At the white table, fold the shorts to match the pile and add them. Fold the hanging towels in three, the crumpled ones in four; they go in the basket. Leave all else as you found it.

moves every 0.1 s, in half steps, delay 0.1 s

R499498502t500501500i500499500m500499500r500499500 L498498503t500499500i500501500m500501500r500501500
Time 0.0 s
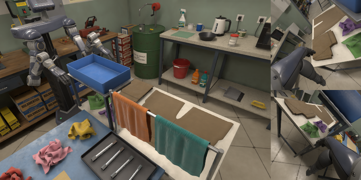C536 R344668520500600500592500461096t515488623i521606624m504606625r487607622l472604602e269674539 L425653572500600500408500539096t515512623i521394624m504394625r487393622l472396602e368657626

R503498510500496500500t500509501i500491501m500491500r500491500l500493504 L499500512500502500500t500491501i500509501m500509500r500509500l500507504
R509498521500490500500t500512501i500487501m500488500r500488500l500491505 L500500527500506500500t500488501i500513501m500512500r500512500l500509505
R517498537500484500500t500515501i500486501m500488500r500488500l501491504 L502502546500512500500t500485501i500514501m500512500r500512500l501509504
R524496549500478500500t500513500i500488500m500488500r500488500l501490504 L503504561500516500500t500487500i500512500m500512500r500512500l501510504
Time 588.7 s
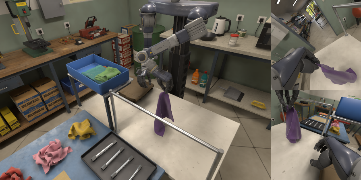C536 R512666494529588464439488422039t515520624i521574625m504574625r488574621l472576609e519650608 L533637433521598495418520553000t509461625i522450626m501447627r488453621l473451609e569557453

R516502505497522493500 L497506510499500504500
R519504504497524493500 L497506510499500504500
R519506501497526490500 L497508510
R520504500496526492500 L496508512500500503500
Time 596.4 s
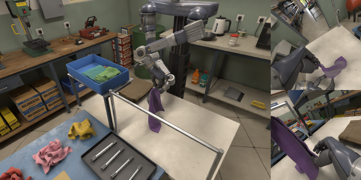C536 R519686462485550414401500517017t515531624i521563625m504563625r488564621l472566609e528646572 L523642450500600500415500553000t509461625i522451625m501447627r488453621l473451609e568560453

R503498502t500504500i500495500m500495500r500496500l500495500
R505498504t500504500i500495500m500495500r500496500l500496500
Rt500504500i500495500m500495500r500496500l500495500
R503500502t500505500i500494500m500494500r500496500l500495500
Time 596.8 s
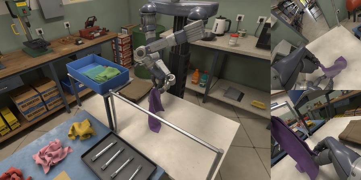C536 R520686462485550414401500517006t515536624i521557626m504556626r488559621l472559609e528646572 L523642450500600500415500553000t509461625i522451625m501447627r488453621l473451609e568560453

R503500502t500505500i500494500m500494500r500496500l500495500
Rt500507499i500493498m500494499r500496500l500495500
R500498503t501511497i499492497m500496498r500492500l500494500
Rt503528489i498485494m501492496
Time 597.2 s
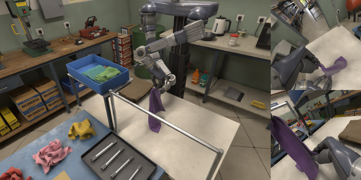C536 R520686462485550414401500517002t515535626i521553626m504551627r488554621l472553609e529646571 L523642450500600500415500553000t509461625i522451625m501447627r488453621l473451609e568560453

Rt505542479i497478490m501488493
Rt506546475i498475488m501487492
Rt506545475
Rm502487493
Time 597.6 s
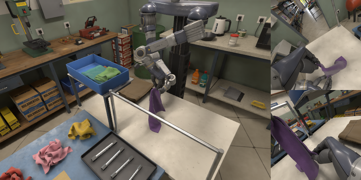C536 R520686462485550414401500517000t515537625i522553626m503550626r488547621l472549609e529646571 L523642450500600500415500553000t509461625i522451625m501447627r488453621l473451609e568560453

Ri497473487
hold
hold
hold
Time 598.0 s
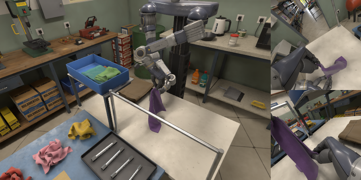C536 R520686462485550414402500517000t513539625i522553627m502551626r488547621l472549609e529646571 L523642450500600500415500553000t508461625i522451625m501447627r488453621l473451609e568560453

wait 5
Le507522493
Le510534490
R499498504503500500500 L502498501500502500500e509532491
R501492508504496501500 L504496498500508500500e508508496
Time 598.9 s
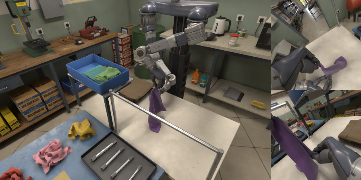C536 R520686462485550414401500517000t513539625i522553626m502551626r488547621l472549609e529646571 L523642450500600500415500553000t508461625i522451625m501447627r488453621l473451609e569563452

R501486513504492501500 L505494496498512499500e504488501
R500480517507490500500 L507492493498518499500
R499478522510488500500 L511492491498524499500
R499474522512484501500 L517492487497526498500
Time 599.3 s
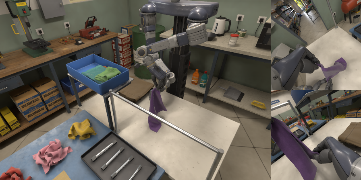C536 R521684464489554416401500512000t512540625i522553626m502551626r488547621l472549609e527647575 L524642449501600500420501560000t509461625i522451625m501447627r488453621l473451609e571563451

R500472520512484501500 L517494487497526498500
R501472516512484501500 L517494487498528499500e523480499
R501472513513484502500 L515492489498528499500
R499472509515484503500 L515494489498528499500
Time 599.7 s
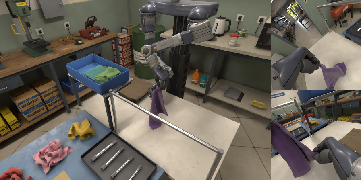C536 R521678468499561421400499501000t512540625i522553626m502551626r488547621l472549609e524649582 L527640445502600498434503575000t509460625i522451625m501447627r488453621l473451609e576559451

R498472506513484502500 L518496488500528500500
R499472502515484503500 L520496490499528502500e546498494
R498472499515484503500 L521496488498528503500e551500495
R498472499515484503500 L523496489498528503500e555504495
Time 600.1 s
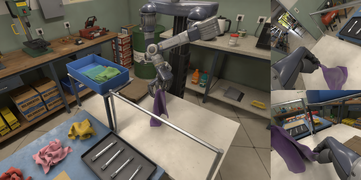C536 R521673469507570429401498488000t512540625i522552626m502551626r488547621l472549609e523650584 L531639442501600497451504587000t509461625i522451625m501447627r488453621l473451609e585556450

R498474499515484506500 L523496489498528503500e562514496
R500474497517484507500 L523496492498528503500e567524496
R498472496518484506500 L523498492496528505500e569524500
R498472496517484507500 L524496490496526505500e570520506
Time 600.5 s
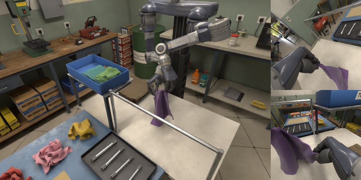C536 R521667469512578439403496476000t512540625i522552626m502551626r488547621l472549609e524649581 L536639439498600495471504596000t509460625i522451625m501447627r488453621l473451609e598559449

R498472496515484506500 L523498492498526503500e570520509
R498474496517484507500 L522496494496528505500
R497472498516484509500 L521496495496528505500
R497474498515484511500 L520498497498528503500
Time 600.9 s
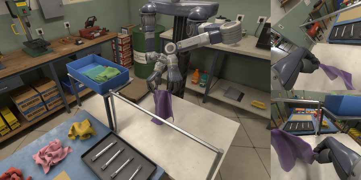C536 R521662468515586451407496464000t512540624i522552626m502551626r488547621l472549609e524647575 L541639436494600494491506599000t509460625i522451625m501447627r488453621l473451609e614562451

R498474496513486509500 L517498497498528503500
R498474496513486509500 L517498497498528503500
R497472498513486512500 L517500497499528504500e550488529
R497472498513486512500 L515500496499528504500
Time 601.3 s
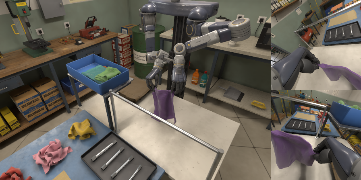C536 R520657467513592463412494453000t512540624i522552626m502551626r488547621l472549609e524645569 L545639435490599494513507599000t510460625i522451625m501447627r488453621l473451609e626561456

R498474496512486511500 L514500498499528504500
R498474496512486511500 L514500498500526507500
R495474496513486512500 L514500498500526507500
R496472495513486512500 L514500498501528506500
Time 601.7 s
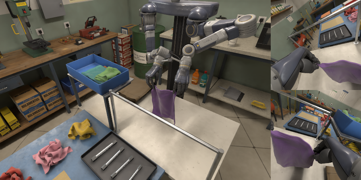C536 R519651466508596473418491443000t512540624i522552626m502551626r488547621l472549609e525643563 L548639434485599496532508594000t510460625i522451625m501447627r488453621l473451609e636559463

R496474495512486511500 L511502498502528504500e526488526
R496474495512486511500e507484473 L510502500501528506500e524496525
R495474496512486514500 L510502500501528506500e518494520
R498474496511488513500 L510500500501522506500e509488514
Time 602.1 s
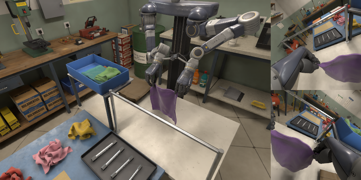C536 R518646465502599484426491434000t512540624i522552626m502551626r488547621l472549609e525639557 L550640433481598501551509585000t510460625i522451625m501447627r488453621l473451609e643557469

R497480498510490510500 L504498501500512503500e505496506
R497488500 L500498503e508514503
R499496502 Le510530503
R500498503499500502500 L498500506500502500500e510526503
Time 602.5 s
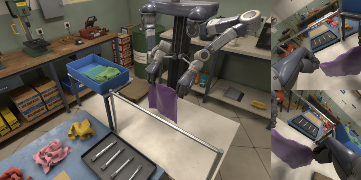C536 R517642464496599491431490428000t512540624i522552626m502551626r488547621l472549609e525636553 L551640432479598503560510580000t510460625i522451625m501447627r488453621l473451609e645557471

R499492502502498504500 L504500505500512503500e502492504
R500490500504496505500 L505502504502518504500e490466500
L504500501500512503500
hold
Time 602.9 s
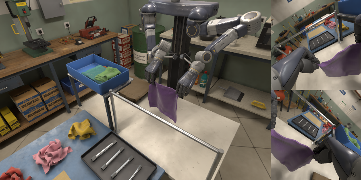C536 R517641463494599492433490427000t512540624i522552626m502551626r488547621l472549609e525635552 L552640433478597506565510575000t510460625i522451625m501447627r488453621l473451609e646557472

R498498503
R499498504500498500500
hold
hold
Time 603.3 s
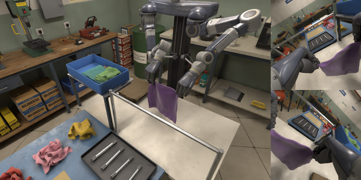C536 R517640463493599492433490426000t512540624i522552626m502551626r488547621l472549609e525635552 L552640432477597506566511574000t510460625i522451625m501447627r488453621l473451609e645555472

hold
hold
hold
hold
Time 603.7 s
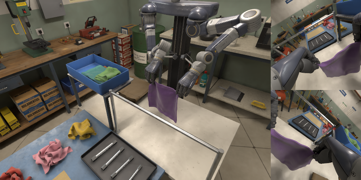C536 R517641463493599492434490426000t512540624i522552626m502551626r488547621l472549609e525635552 L552640432478597506566511574000t510460625i522451625m501447627r488453621l473451609e645555472

hold
hold
hold
hold
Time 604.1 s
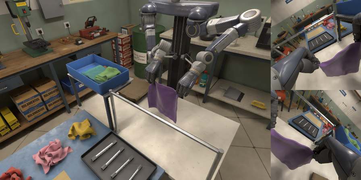C536 R517641463493599492434490426000t512540624i522552626m502551626r488547621l472549609e525635552 L552640432478597506566511574000t510460625i522451625m501447627r488453621l473451609e645555472

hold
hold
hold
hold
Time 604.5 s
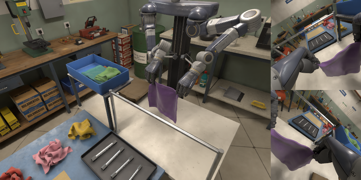C536 R517641463493599492434490426000t512540624i522552626m502551626r488547621l472549609e525635552 L552640432478597506566511574000t510460625i522451625m501447627r488453621l473451609e645555472

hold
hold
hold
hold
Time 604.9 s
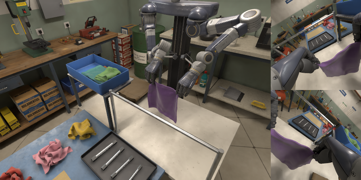C536 R517641463493599492434490426000t512540624i522552626m502551626r488547621l472549609e525635552 L552640432478597506566511574000t510460625i522451625m501447627r488453621l473451609e645555472

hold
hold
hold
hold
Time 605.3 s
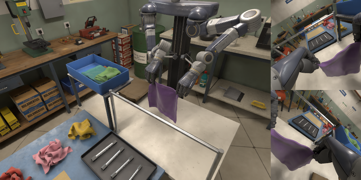C536 R517641463493599492434490426000t512540624i522552626m502551626r488547621l472549609e525635552 L552640432478597506566511574000t510460625i522451625m501447627r488453621l473451609e645555472

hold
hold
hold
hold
